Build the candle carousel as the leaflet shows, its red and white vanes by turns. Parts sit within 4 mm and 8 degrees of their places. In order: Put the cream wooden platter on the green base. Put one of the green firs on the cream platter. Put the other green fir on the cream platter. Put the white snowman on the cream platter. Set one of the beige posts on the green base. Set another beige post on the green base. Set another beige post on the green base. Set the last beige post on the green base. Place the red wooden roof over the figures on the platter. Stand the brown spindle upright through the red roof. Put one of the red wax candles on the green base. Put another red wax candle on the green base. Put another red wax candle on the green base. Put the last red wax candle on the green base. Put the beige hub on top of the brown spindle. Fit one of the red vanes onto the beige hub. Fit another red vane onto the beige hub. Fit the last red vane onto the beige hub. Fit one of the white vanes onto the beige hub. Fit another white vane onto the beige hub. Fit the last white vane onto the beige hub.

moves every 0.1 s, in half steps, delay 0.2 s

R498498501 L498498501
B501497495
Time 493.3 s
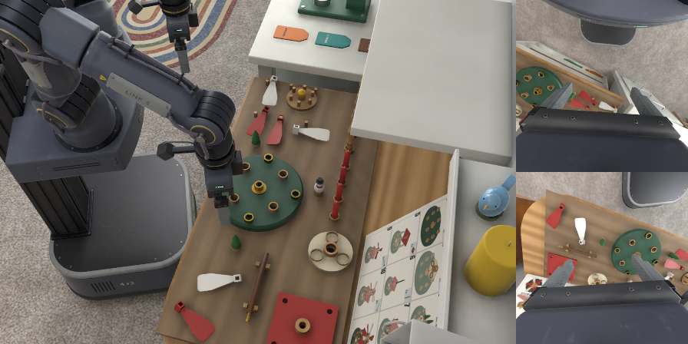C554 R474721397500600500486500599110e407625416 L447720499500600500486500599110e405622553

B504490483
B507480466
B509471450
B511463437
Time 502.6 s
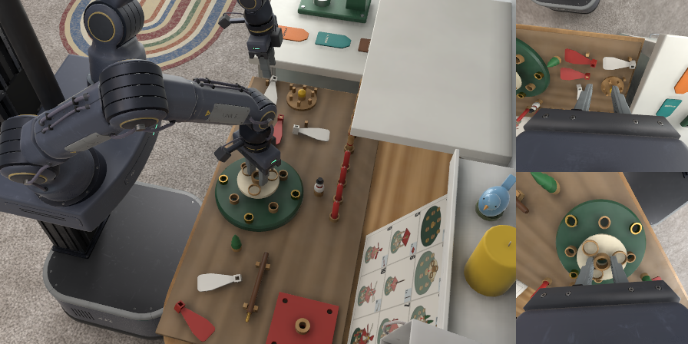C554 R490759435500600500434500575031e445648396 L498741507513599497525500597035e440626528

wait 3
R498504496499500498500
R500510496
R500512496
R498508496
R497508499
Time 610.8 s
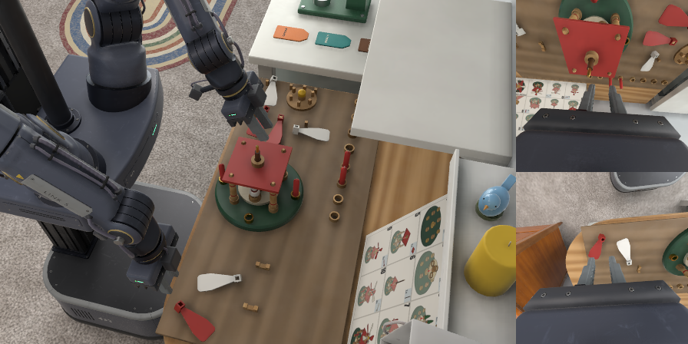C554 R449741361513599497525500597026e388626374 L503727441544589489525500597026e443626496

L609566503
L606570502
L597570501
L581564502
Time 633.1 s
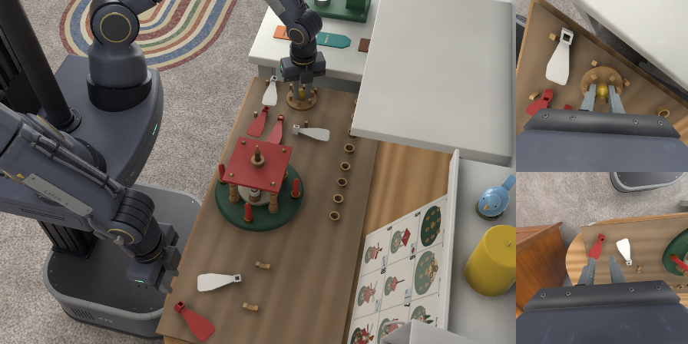C554 R449741361513599497525500597026e388626374 L520771512501600500598499522021e471658543

L496442491
L491416478
L483402457e465452488
L476398438500498500500
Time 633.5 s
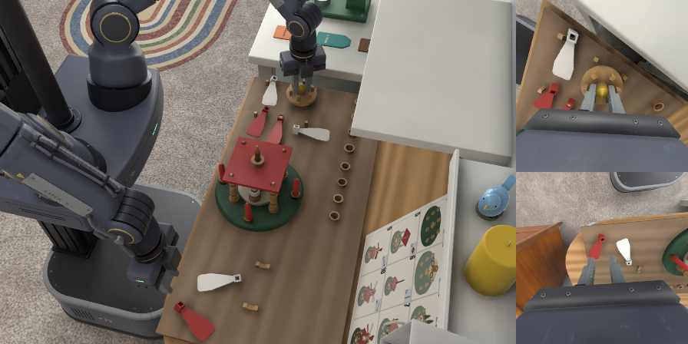C554 R449741361513599497525500597026e388626374 L519760510501600500598499522021e467652543

L468404422
L467410412
L464418406498498501500
L460422399
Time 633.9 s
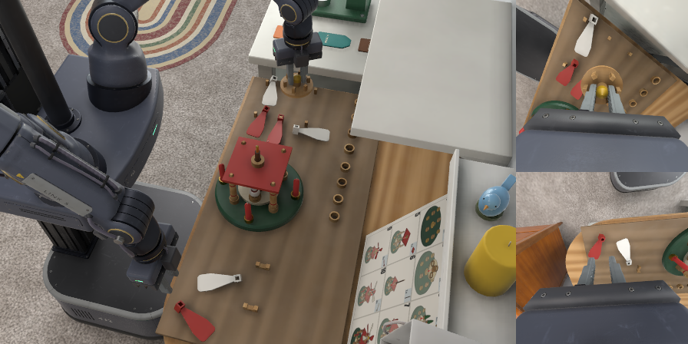C554 R449741361513599497525500597026e387626374 L513741496501600500597499523021e460642538

L459430395501498502500
L458436394501498502500
L458442389
L458448389498498501500e512496452
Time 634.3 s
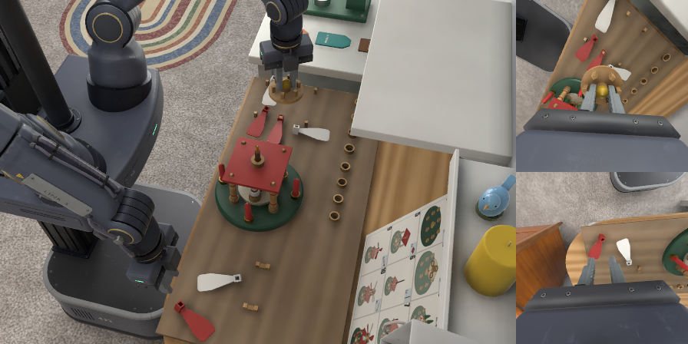C554 R449741361513599497525500597026e387626374 L505726474500600501597500524021e458637529

L456456386498498501500e517502445
L455464384e519504435
L455482388500498500500e518508428
L462504403e520514432
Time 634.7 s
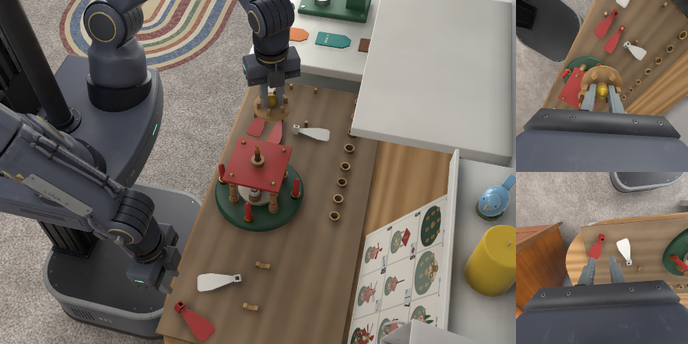C554 R449741361513599497525500597026e387626374 L496717451500600500597500525021e460637517

L473522429
L484532459
L494526487
L497514499
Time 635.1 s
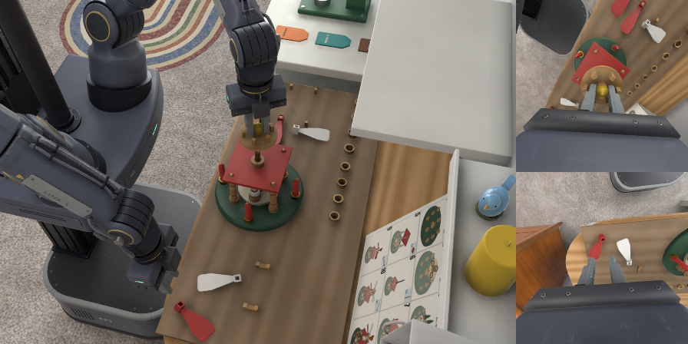C554 R449741361513599497525500597026e387626374 L491720435500600501597500526021e464639505

hold
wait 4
L498498505
hold
hold
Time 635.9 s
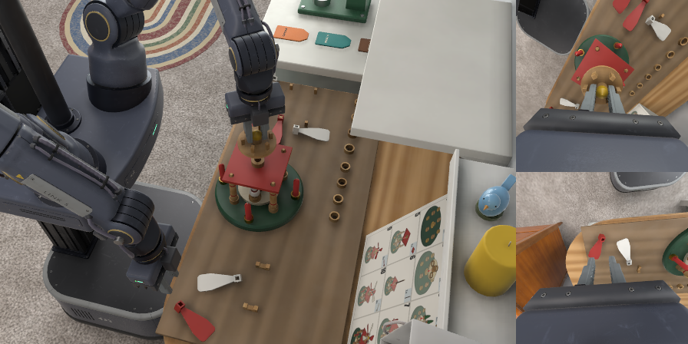C554 R449741361513599497525500597026e387626374 L490722435500600500597500526021e464640505

hold
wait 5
L498504501499500498500
L497510499
L496510500499500498500
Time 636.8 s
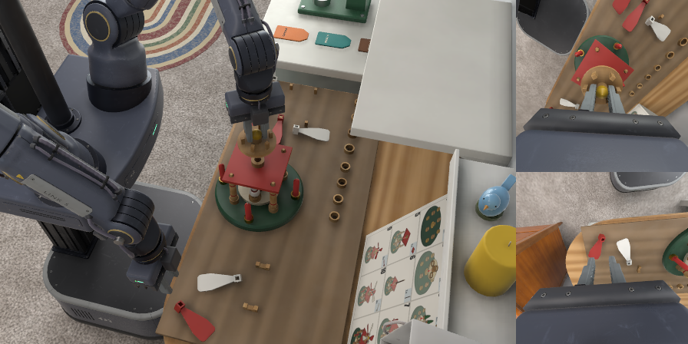C554 R449741361513599497525500597026e387626374 L490722435500600500597500526021e464640505

L496508502
L498508501
L498512501
L499516503
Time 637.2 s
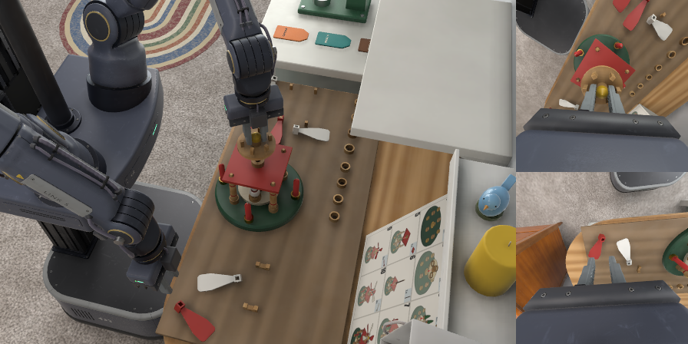C554 R449741361513599497525500597026e387626374 L490724435501600500597499526021e465640505

L499520503
L499518503
L498514501
hold
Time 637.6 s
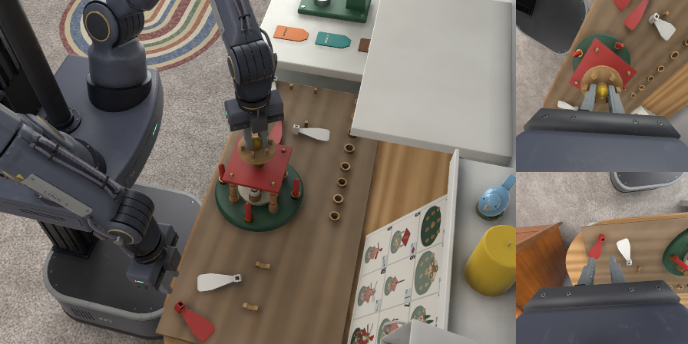C554 R449741361513599497525500597026e387626374 L490728435501600500597499526021e466641504

hold
hold
L499500503500500500510
L499500503500500500509
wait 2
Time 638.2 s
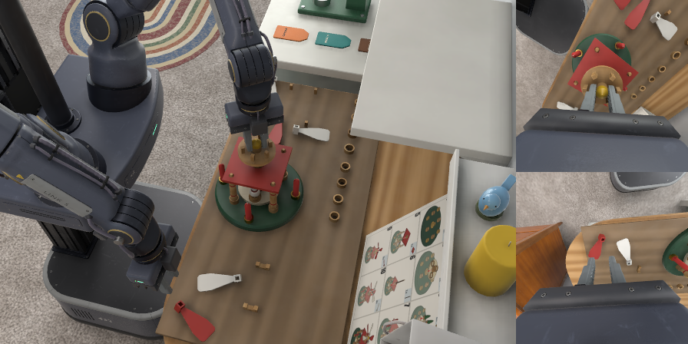C554 R449741361513599497525500597026e387626374 L490729435501600500597499526021e466641504

hold
L498498501
L498486501
L498468501
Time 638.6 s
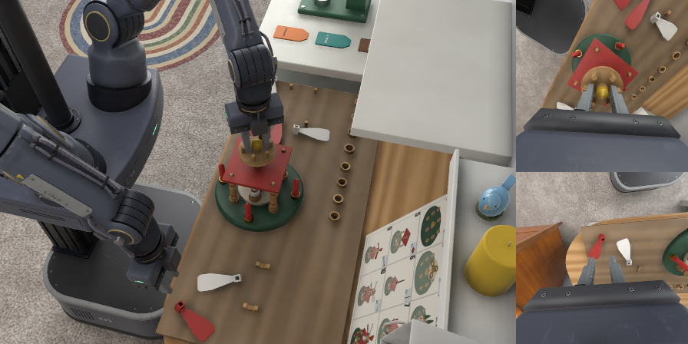C554 R449741361513599497525500597026e387626374 L490730435501600500597499526030e466642504

L501454515500504500500
L507454541500512500500
L516478572500520500500
L523518600502526499500
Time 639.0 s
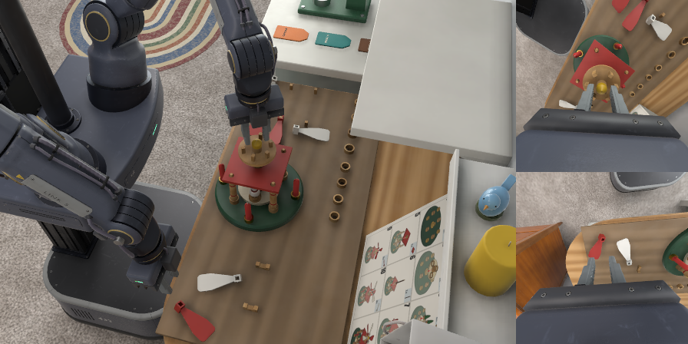C554 R449741361513599497525500597026e387626374 L491722438501600500597499523030e463639508

L526552614503530501500
L524568615503530501500e503514572
L525574613502528499500
L524578609500526500500
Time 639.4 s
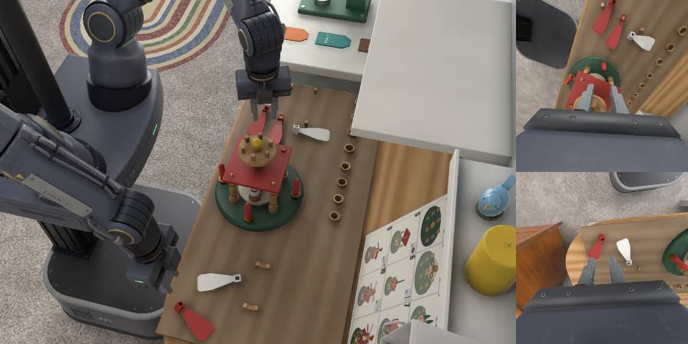C554 R449741361513599497525500597026e387626374 L495728456501600501600499506030e462638518

L524582605501526502500
L522586601503526501500
L520588589502524499500
L516586577502520499500
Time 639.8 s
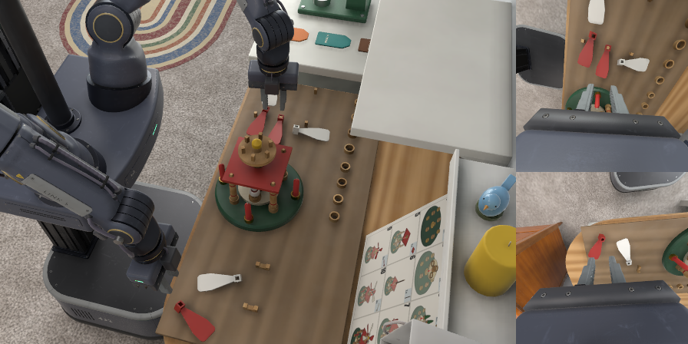C554 R449741361513599497525500597026e387626374 L501747481500600501599500484030e464644533

L511576557500514500500
L507554532
L503534514
L500514504502500499500
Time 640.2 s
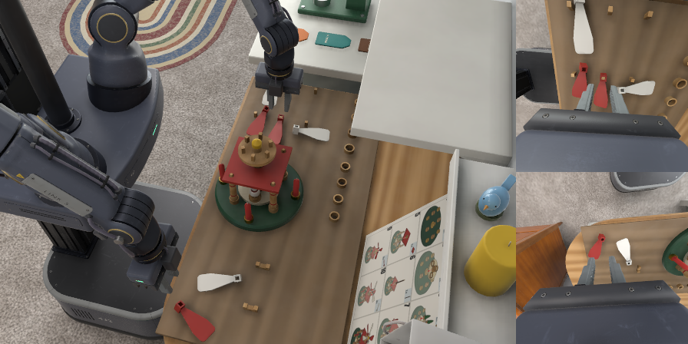C554 R449741361513599497525500597026e387626374 L504762493500600501597500474030e468651538

hold
hold
hold
L498498501
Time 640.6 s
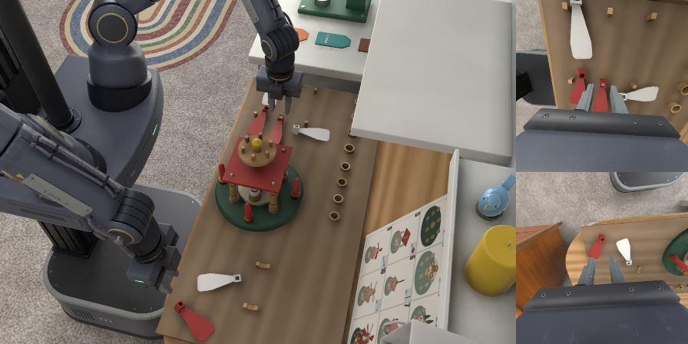C554 R449741361513599497525500597026e387626374 L504764493501600502597500474030e469652537

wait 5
L501508497
L502518495
L501530497
L500536500e520526499
L498536501
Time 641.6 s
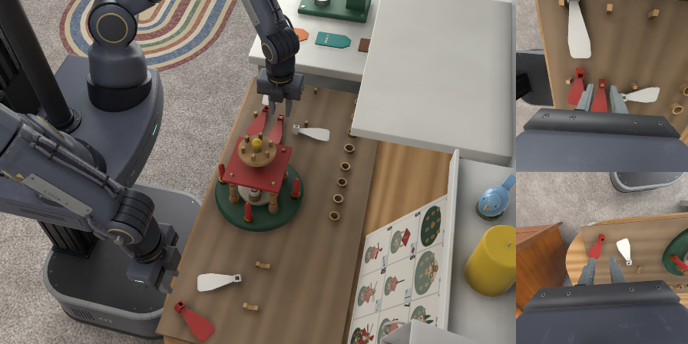C554 R449741361513599497525500597026e387626374 L505768493501600502597500474030e471654536

L498526501
L498512501
hold
hold
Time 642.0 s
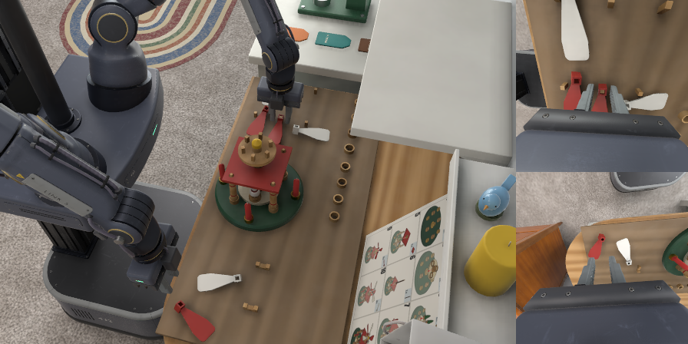C554 R449741361513599497525500597026e387626374 L505774493500600502597500474030e474658536

hold
hold
hold
L499500498
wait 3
L498498501499500498479
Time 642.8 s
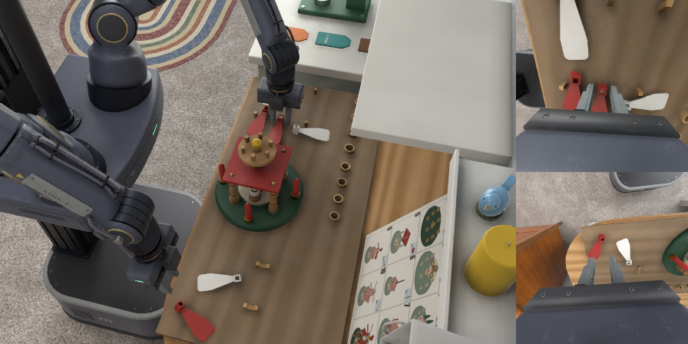C554 R449741361513599497525500597026e387626374 L505774492501600502597500474030e474658536

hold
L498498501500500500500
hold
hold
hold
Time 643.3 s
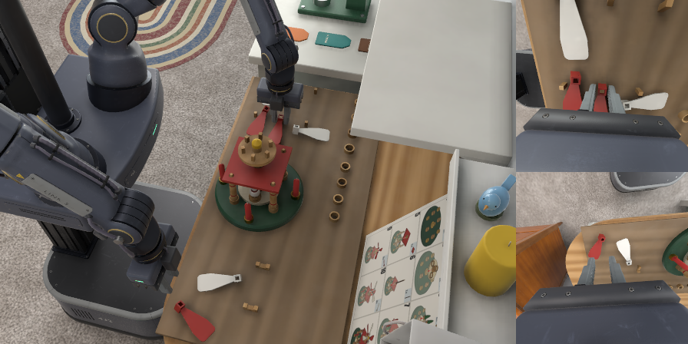C554 R449741361513599497525500597026e387626374 L505773492501600502597500474015e474658536

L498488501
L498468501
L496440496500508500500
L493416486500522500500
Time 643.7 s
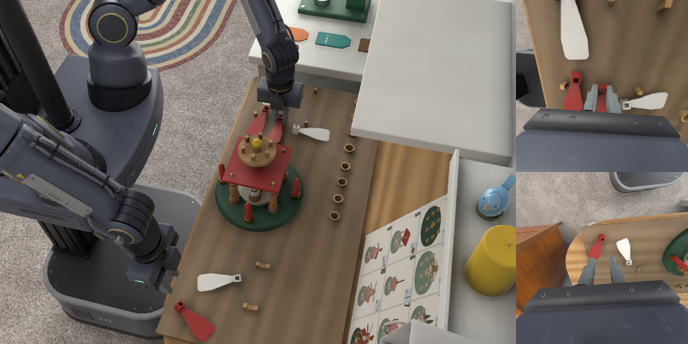C554 R449741361513599497525500597026e387626374 L505771492501600502597500474015e473656536

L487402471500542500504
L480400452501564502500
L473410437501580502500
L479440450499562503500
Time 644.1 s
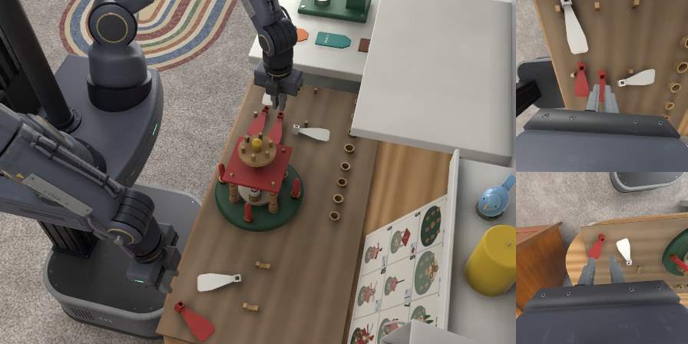C554 R449741361513599497525500597026e387626374 L502753487501600502586500449009e466647537

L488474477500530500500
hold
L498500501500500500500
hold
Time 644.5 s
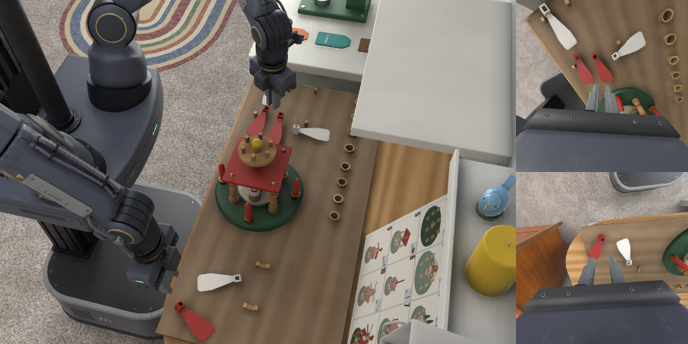C554 R449741361513599497525500597026e387626374 L500745480501600502568500427009e464645536

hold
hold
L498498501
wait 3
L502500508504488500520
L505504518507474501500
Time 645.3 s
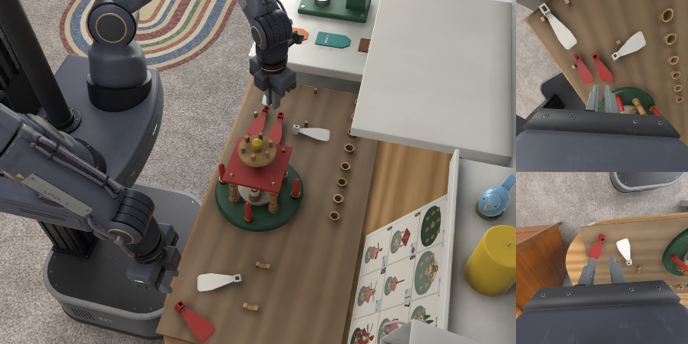C554 R449741361513599497525500597026e387626374 L500745480501600502568501427009e464645536

L510522533513456500500
L514542545517442498500
L515558548519440497500
L514564545516444496500
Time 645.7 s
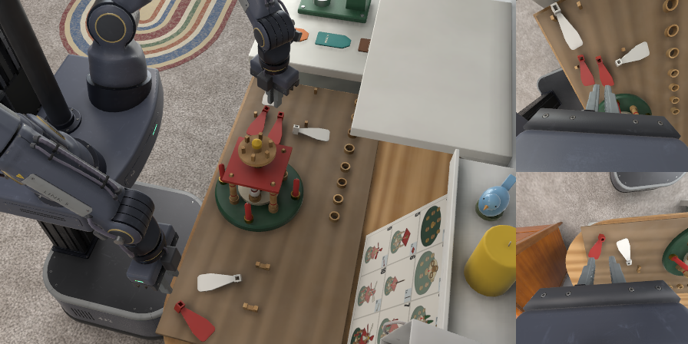C554 R449741361513599497525500597026e387626374 L501748485500600508582505444013e466646533

L508556529510464497500
L504540516505482497500
L501520506
hold
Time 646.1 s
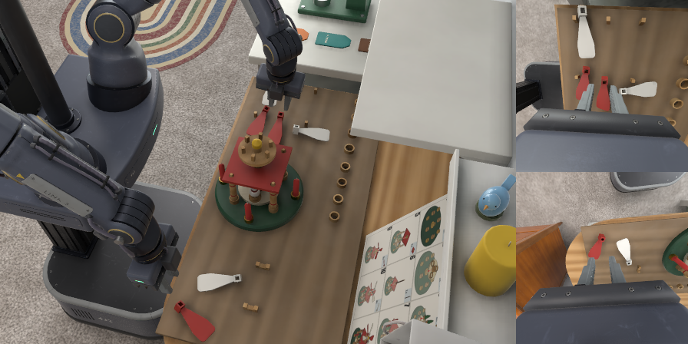C554 R449741361513599497525500597026e387626374 L504760492497598517596507474029e471651530

hold
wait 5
L498506501501500497500
L499516498
L499530498501502497500
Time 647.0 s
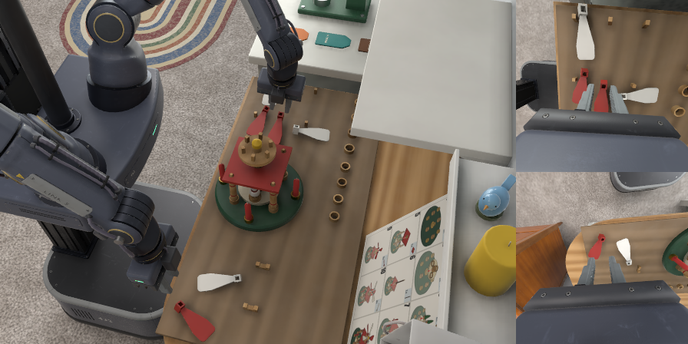C554 R449741361513599497525500597026e387626374 L504761492498598518597507475029e472651529

L500538500
L499536503
L499526503
L500512500
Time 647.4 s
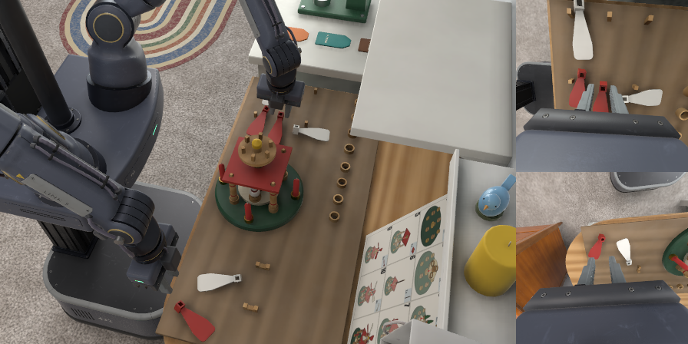C554 R449741361513599497525500597026e387626374 L504768492499598519596506474029e475655527

hold
hold
L498500501
L498500501500500500480
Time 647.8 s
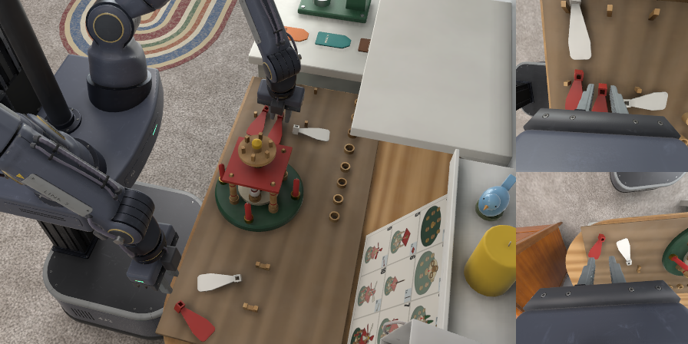C554 R449741361513599497525500597026e387626374 L505770492499598519596506474029e476656527

hold
L498498501
hold
hold
hold
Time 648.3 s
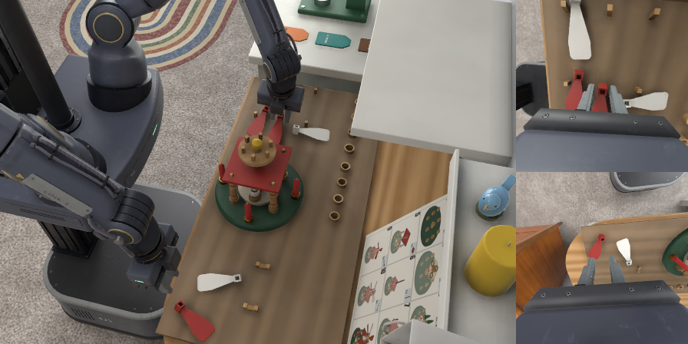C554 R449741361513599497525500597026e387626374 L505771492499598519596506474015e476656527

L496496502
L496478502e494494510
L497454499500502500500
L494428492499514503500
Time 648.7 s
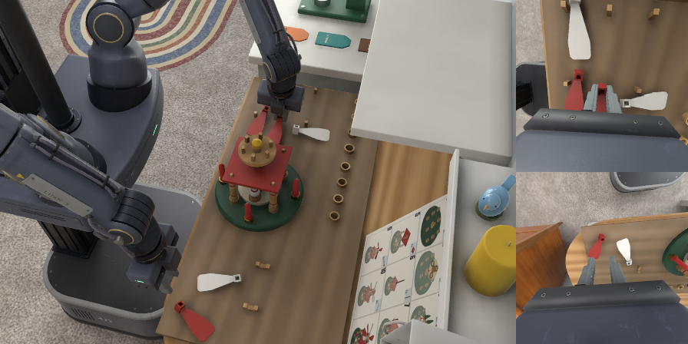C554 R449741361513599497525500597026e387626374 L505769492499598519596506474014e475655527

L491410478498530505500
L484404459496554509500
L477410442493572513500
L472416431491584513500
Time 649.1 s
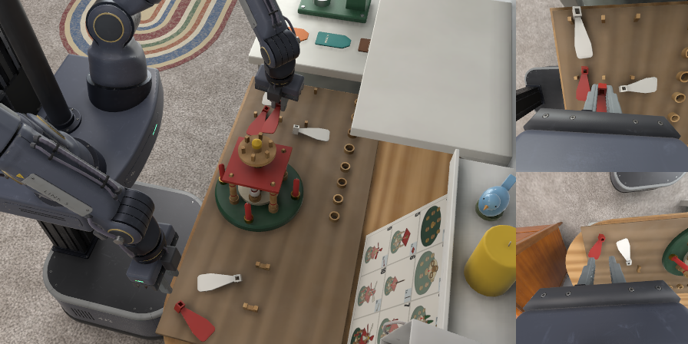C554 R449741361513599497525500597026e388626374 L503753488500599517589508455014e468647530

L469426426493588513500
L467430420492592511500e499498494
L468436418491592509500
L468442418491594509500
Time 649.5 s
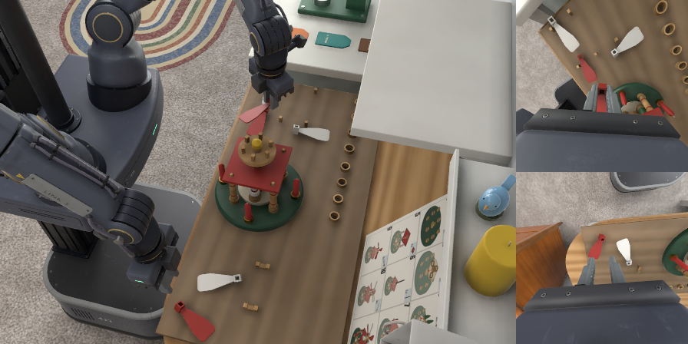C554 R449741361513599497525500597026e388626374 L497737473500599512546511412014e466644529

L465446417490594507500
L464452415490596507500
L466458419491594504500
L469470426492588502500
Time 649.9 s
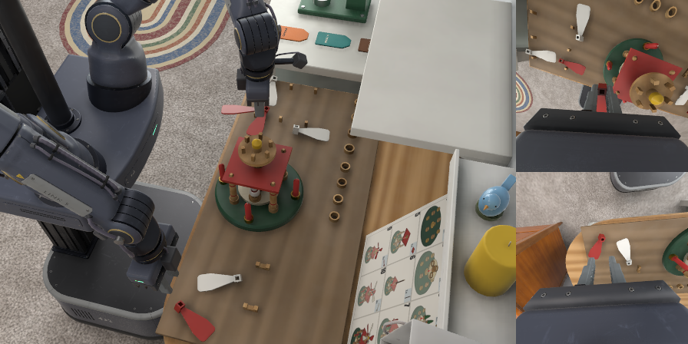C554 R449741361513599497525500597026e387626374 L490726456500600505480505402014e468646525

L474482435492576502500
L481500454496554500500e525526474
L488510472497530499500
L492510488498512501500
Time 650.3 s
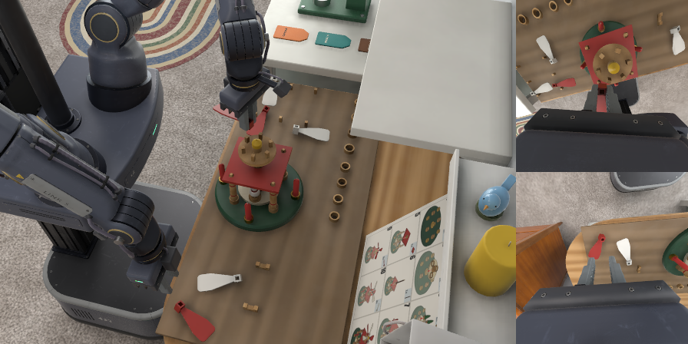C554 R449741361513599497525500597026e387626374 L485722442500600501433501426014e473650518

hold
hold
hold
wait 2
L499500503
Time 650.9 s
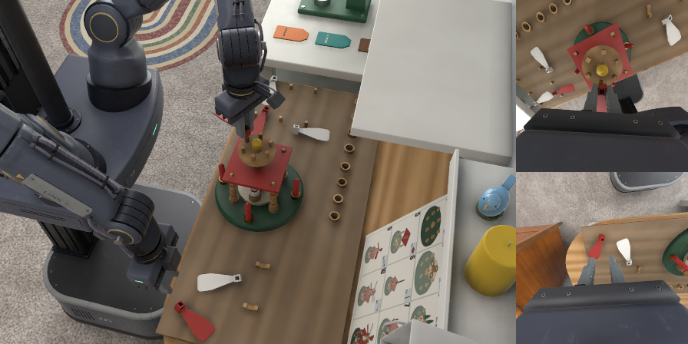C554 R449741361513599497525500597026e387626374 L484723441500600500429500429014e474651517

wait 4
L499498503
hold
hold
hold
L499504503499500498500
L500510504
L500510504
L499508503
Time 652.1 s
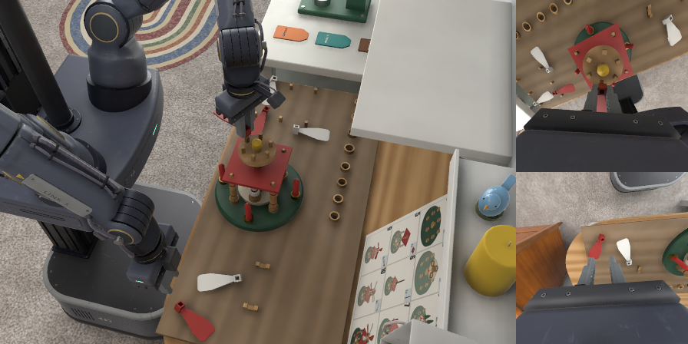C554 R449741361513599497525500597026e387626374 L484724441500600500429500429014e474651517

L498510501
L496514502
hold
hold
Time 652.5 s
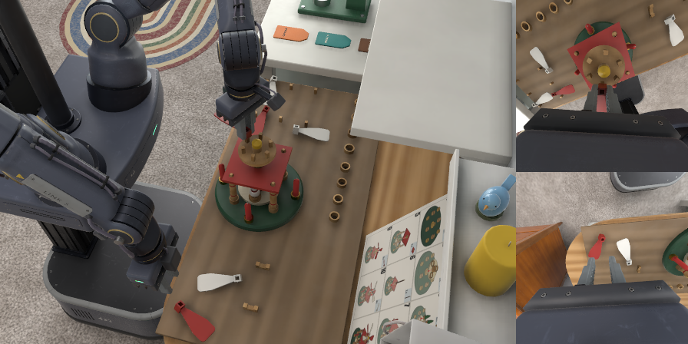C554 R449741361513599497525500597026e387626374 L484726441500600500430500429014e475652517

hold
L498506501
L499512503
L499514503
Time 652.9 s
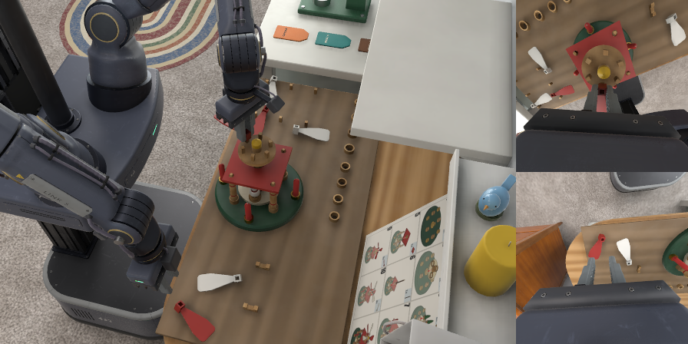C554 R449741361513599497525500597026e387626374 L484727441500600500429500429014e475652517

L499512503
hold
L498502501
hold
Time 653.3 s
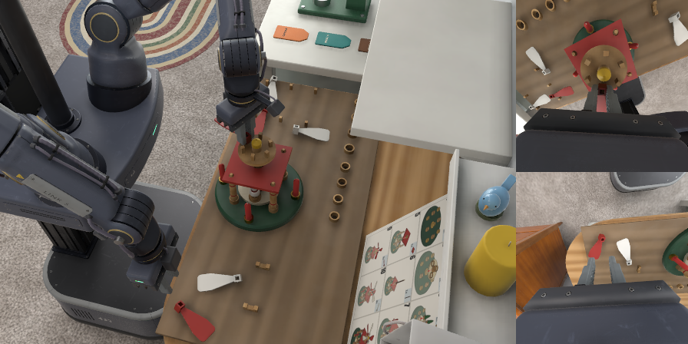C554 R449741361513599497525500597026e387626374 L484730441500600500429500429014e476653517

hold
L498498501499500498512
hold
hold
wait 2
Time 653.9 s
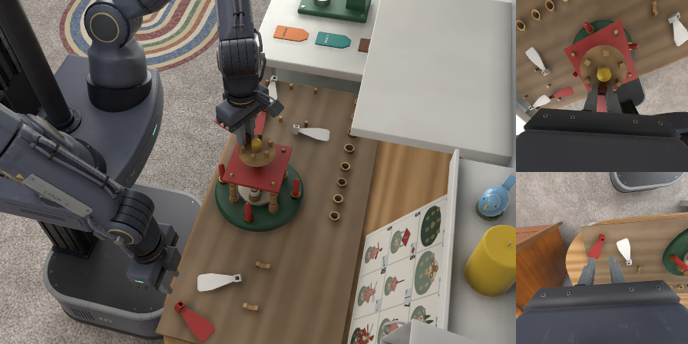C554 R449741361513599497525500597026e387626374 L484730441501600499429500429014e475653517

hold
L499488503
L499468503
L502456513504486503500
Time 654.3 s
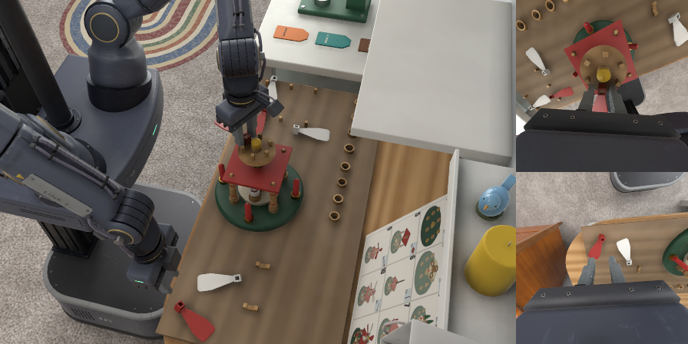C554 R449741361513599497525500597026e387626374 L484730441501600500429500429026e475653517

L505456531505462506500
L511476557511438508500
L516502577513420509500
L517524588518410509500
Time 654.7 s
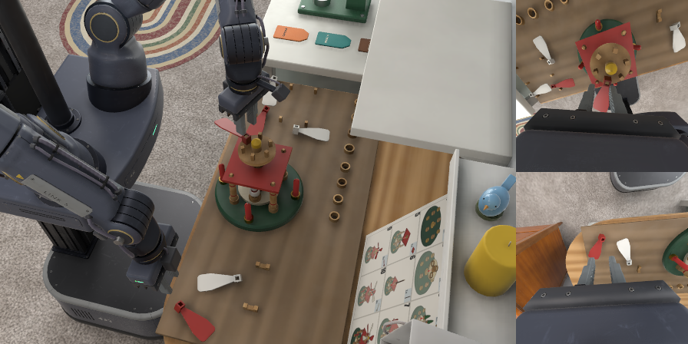C554 R449741361513599497525500597026e387626374 L486722447497600503448501414026e471648520

L519538596520406508500
L519546596522410504500e495502530
L519554596524412504500
L518560594526414503500
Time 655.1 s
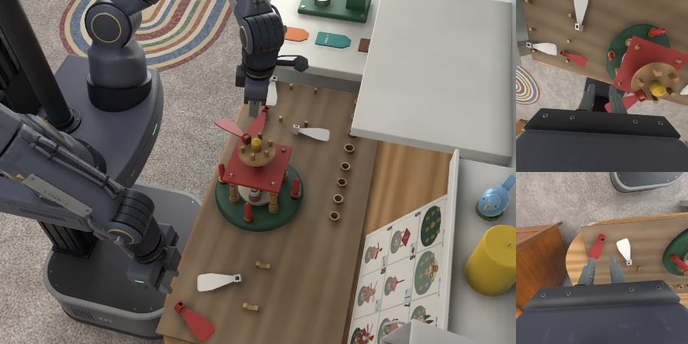C554 R449741361513599497525500597026e387626374 L490729465487599512508513401026e468646527

L516562590527418500500
L518568589530420496500
L517576588531420495500
L514582578529428495500
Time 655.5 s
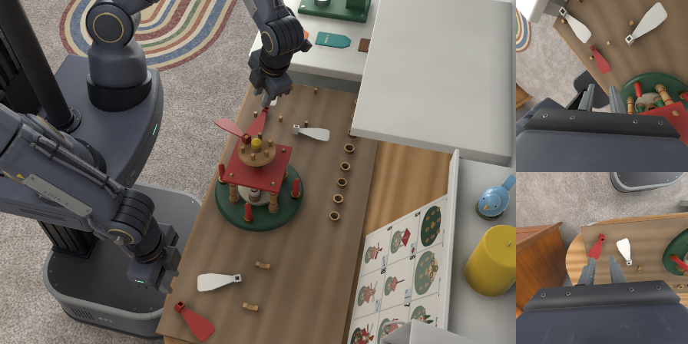C554 R449741361513599497525500597026e387626374 L494742484477595520561530427026e469648530

L512582563524442495500
L509574545518460495500
L505558527510480497500
L500534509
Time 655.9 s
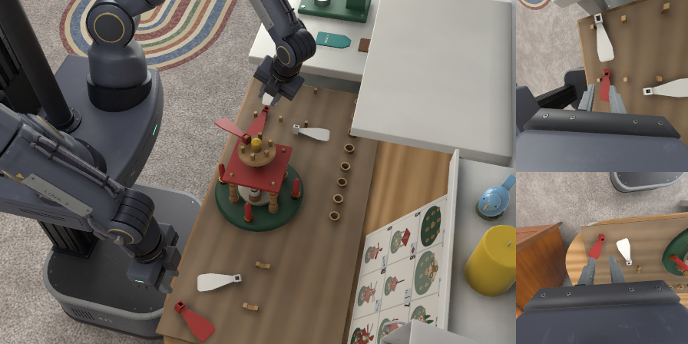C554 R449741361513599497525500597026e387626374 L496757496471592525585537462026e473653529

hold
hold
L498498501
hold
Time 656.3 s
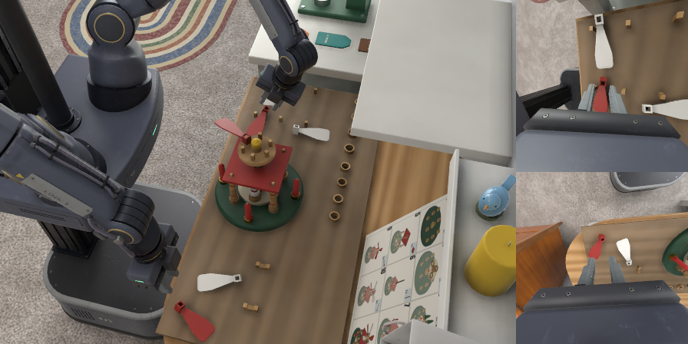C554 R449741361513599497525500597026e387626374 L497763498470592526587537467026e477658529

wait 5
L498506501500500500496
L496516502500502500500
L492528506
L487536509
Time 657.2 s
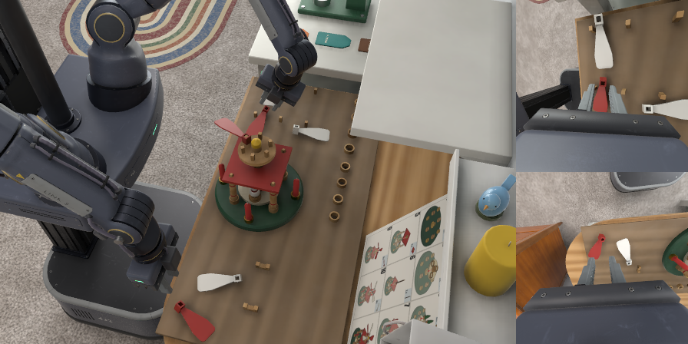C554 R449741361513599497525500597026e387626374 L497765498470592526587537467026e477659528

L488532511e509520509
L490524507
L494512505
hold
